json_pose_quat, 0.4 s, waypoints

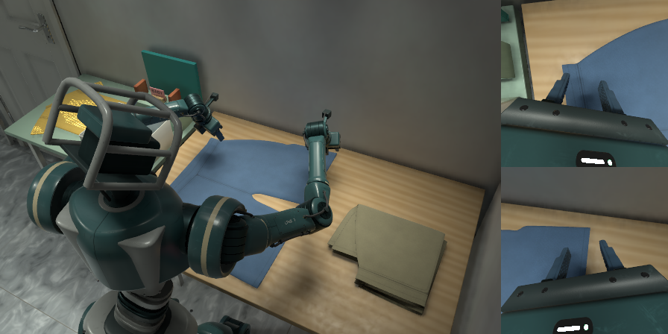R 695 -329 885, 58 -8 -81, 13 -97 19, 55. L 669 90 884, 41 -8 -91, -43 -89 -12, 55. Base. Camera -497 -535 1958, 66 28 -69, 33 -94 -6
{"right": {"position": [0.695, -0.329, 0.885], "rotation": [0.071, 0.948, 0.090, 0.297], "gripper": 0.055}, "left": {"position": [0.669, 0.090, 0.884], "rotation": [0.012, -0.949, 0.231, -0.215], "gripper": 0.055}, "base": [0.000, 0.000, 0.000]}

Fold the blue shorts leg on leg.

{"right": {"position": [0.742, -0.319, 0.853], "rotation": [0.020, 0.936, -0.078, 0.343], "gripper": 0.050}, "left": {"position": [0.700, 0.108, 0.859], "rotation": [-0.024, -0.967, 0.073, -0.241], "gripper": 0.050}}
